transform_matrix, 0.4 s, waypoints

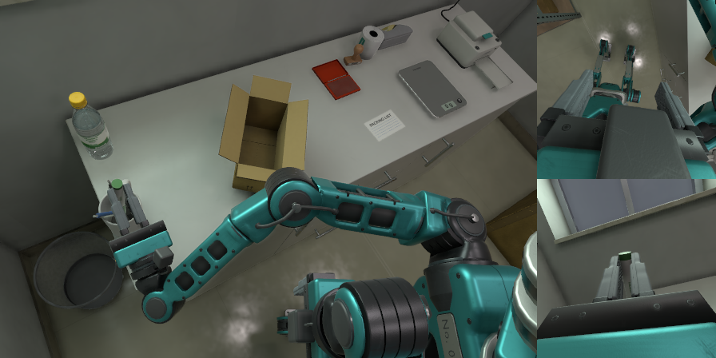R 645 -279 237, 45 -83 31, -86 -50 -10, 16. L 344 -48 355, 0 0 -100, 0 -100 0, 94. Camera 489 -23 851, -17 -44 -88, -98 0 18
right matrix: -0.245 -0.857 0.453 0.645 0.222 -0.504 -0.835 -0.279 0.944 -0.104 0.313 0.237; gripper: 0.016
left matrix: 1.000 0.002 0.001 0.344 0.002 -1.000 -0.001 -0.048 0.001 0.001 -1.000 0.355; gripper: 0.094

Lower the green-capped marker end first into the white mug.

right matrix: -0.244 -0.857 0.454 0.655 0.222 -0.505 -0.834 -0.279 0.944 -0.103 0.313 0.187; gripper: 0.000
left matrix: 1.000 0.001 0.001 0.344 0.001 -1.000 -0.001 -0.048 0.001 0.001 -1.000 0.355
